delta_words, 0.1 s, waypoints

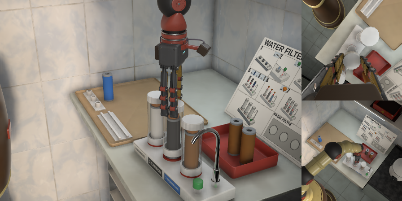R 55 473 985, 0 100 0, 38 0 92, 54. Base. Camera 1471, -1 42 91, 100 1 0

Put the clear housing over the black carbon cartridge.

R down 1 cw 28 close 9 B500500500
